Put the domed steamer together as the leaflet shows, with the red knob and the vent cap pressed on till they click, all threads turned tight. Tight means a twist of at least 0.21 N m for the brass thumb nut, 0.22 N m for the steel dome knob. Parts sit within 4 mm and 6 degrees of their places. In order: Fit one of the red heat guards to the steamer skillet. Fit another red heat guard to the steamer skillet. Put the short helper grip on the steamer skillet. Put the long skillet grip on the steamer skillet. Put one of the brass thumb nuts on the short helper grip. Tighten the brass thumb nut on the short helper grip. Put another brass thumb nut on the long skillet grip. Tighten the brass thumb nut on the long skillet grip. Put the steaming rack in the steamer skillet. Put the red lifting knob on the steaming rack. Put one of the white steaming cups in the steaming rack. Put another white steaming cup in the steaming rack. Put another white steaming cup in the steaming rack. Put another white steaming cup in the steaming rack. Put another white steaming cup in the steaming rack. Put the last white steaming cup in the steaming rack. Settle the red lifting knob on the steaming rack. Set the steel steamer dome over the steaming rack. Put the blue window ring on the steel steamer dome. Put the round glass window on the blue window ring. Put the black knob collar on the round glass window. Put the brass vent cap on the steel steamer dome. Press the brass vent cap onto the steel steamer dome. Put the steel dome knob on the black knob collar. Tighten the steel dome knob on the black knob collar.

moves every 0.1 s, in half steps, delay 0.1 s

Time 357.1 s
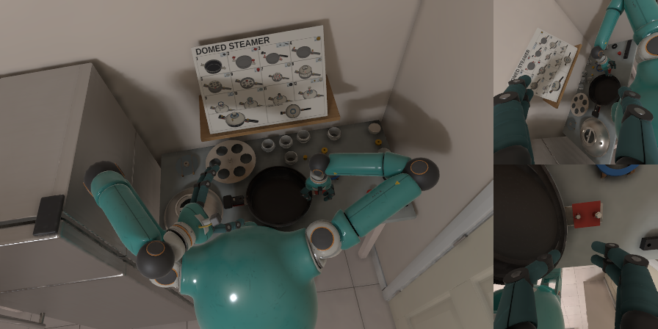C559 R537810395501600499598499519046t500468646i512531646m488531647e599730361 L464689339547545576537568437126t500575645i512426647m488426647e390679351

R623506496502430499500
R624506495502428499500
R624506495500428500500e519528390
R624506495500428500500e509528406
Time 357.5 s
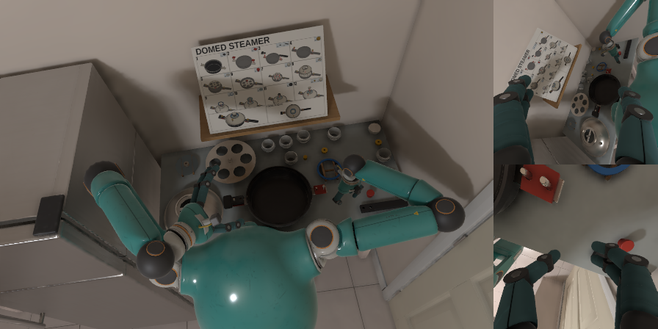C559 R568812393501600501571499571046t500468646i512531646m488531647e606735334 L464689339547544576537568437126t500575645i512426647m488426647e390679351

R621508498501428502500e501520422
R620518496500430500500e498512443
R610530496502432499500e498508463
R572550496502440499500e500504490
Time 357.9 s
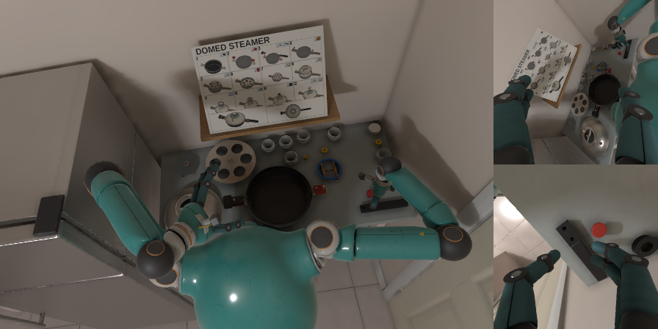C559 R590816392500600501532499595046t500468646i512531646m488531647e606739321 L464689339547545576537568437126t500575645i512426647m488426647e390679351

R533562497500450500500
R510544500500470500500
R501514502
hold
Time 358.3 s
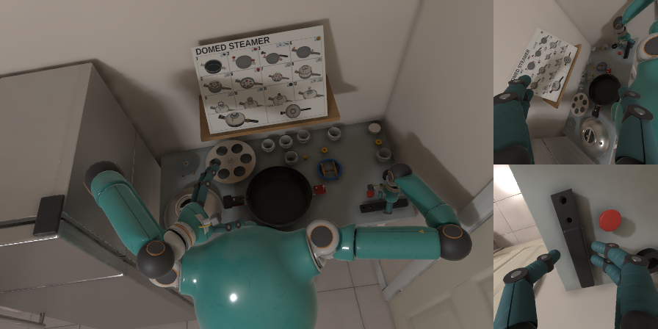C559 R595825392500600501509499600046t500468646i512531646m488531647e606738323 L464689339547545576537568437126t500575645i512426647m488426647e390679351

hold
R497512503
R495526504500498500500
R497528503
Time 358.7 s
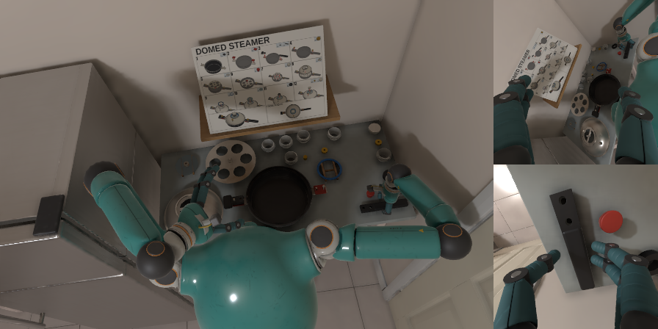C559 R594828392500600501509499600046t500468646i512531646m488531647e606738324 L464689339547545576537568437126t500575645i512426647m488426647e390679351

R498522501
R500512500
hold
hold
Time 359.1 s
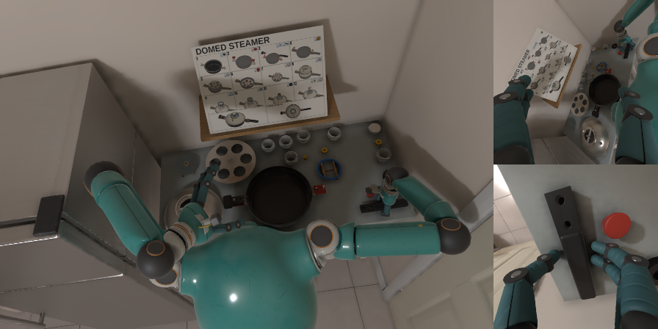C559 R594830392500600501509499600045t500468646i512531646m488531647e606738326 L464689339547545576537568437126t500575645i512426647m488426647e390679351

Rt500504500i500496500m500496500
Rt500505500m500495500
Rt500505500i500495500m500495500
Rt500505500i500495500m500495500
Rt500505500i500496500m500495500
Rt500505500i500496500m500495500
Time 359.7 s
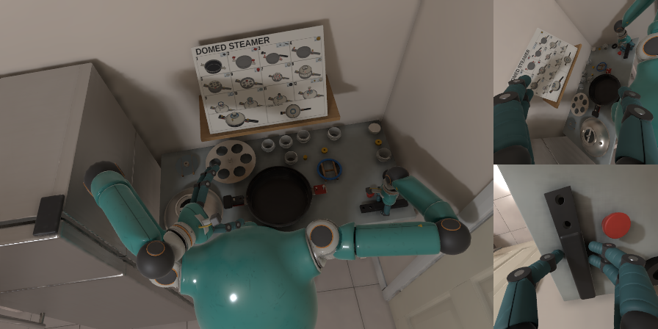C559 R594830392500600502509499600034t500474646i512525646m488525647e606738326 L464689339547545576537568437126t500575645i512426647m488426647e390679351

Rt500501500i500496500m500499500
Rt500499500i500496501
Ri500496501
Ri500495500
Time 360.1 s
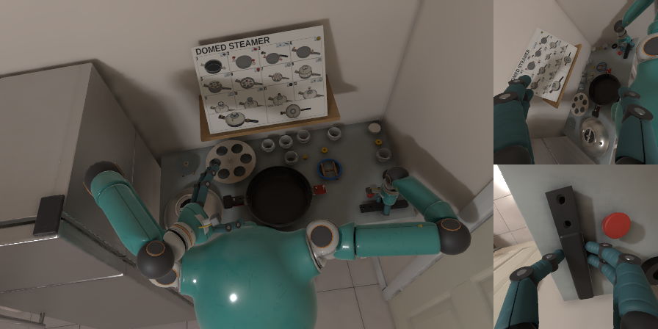C559 R594830392500600502509498600032t500474646i512522647m488525647e606738326 L464689339547545576537568437126t500575645i512426647m488426647e390679351

Ri500494500
Rt500502499i500498499m500499499
Rt500514495i500491496m500490497
Rt500526490i500483493m500481494
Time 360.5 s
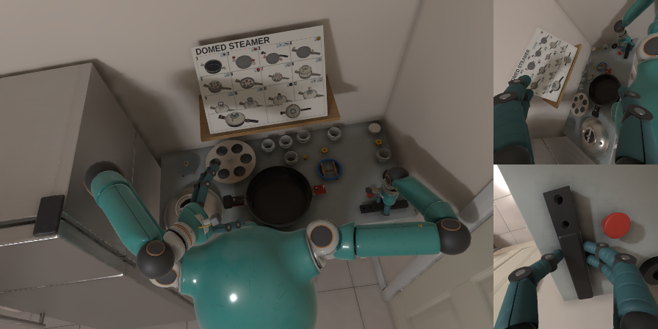C559 R594830392500600502509499600029t500475645i512519647m488523646e606738326 L464689339547545576537568437126t500575645i512426647m488426647e390679351

Rt500532485i500476489m500476491
hold
Ri500475489
hold
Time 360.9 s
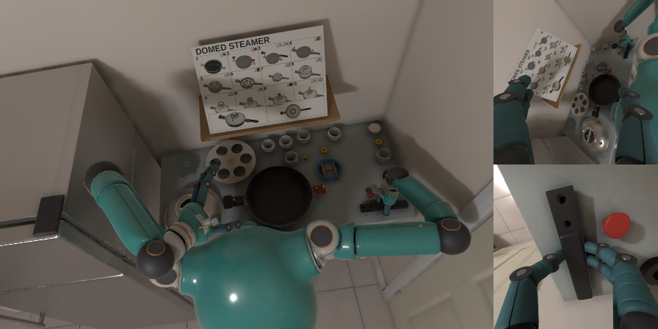C559 R594830392500600502509499600026t500477645i512519646m488522646e606738326 L464689339547545576537568437126t500575645i512426647m488426647e390679351

Rm500476491
R500494500
R498470501
R493442503
R470424517500498500500
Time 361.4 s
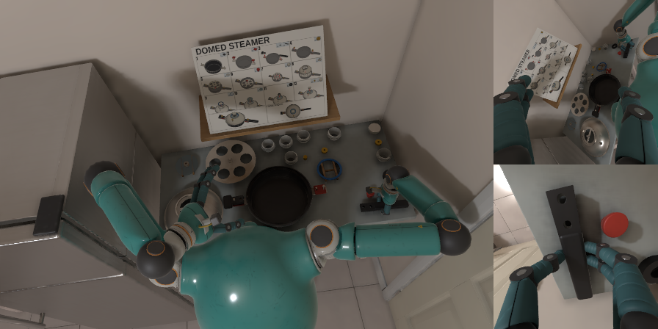C559 R594826393500600502509498600026t500477644i512519646m488522646e606738323 L464689339547545576537568437126t500575645i512426647m488426647e390679351

R444424532
R419440547500498500500
R407462554502498499500
R401472556502496499500
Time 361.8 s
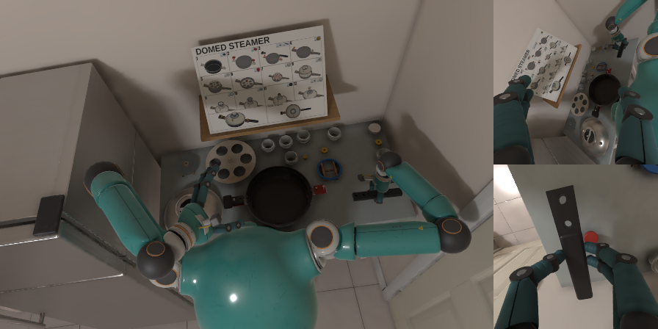C559 R578811402500600502507498600026t500477644i512519646m488522646e606735334 L464689339547545576537568437126t500575645i512426647m488426647e390679351

R400472554
R400472554501498502500
R404478554501498502500
R423498544501498502500e468482582
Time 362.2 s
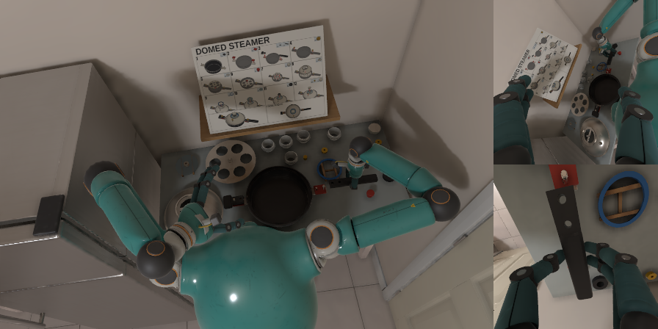C559 R556805414500600503505497600026t500477644i512519646m488522646e602731355 L464689339547545576537568437126t500575645i512426647m488426647e390679351

R447518530e474486560
R474516516
hold
hold
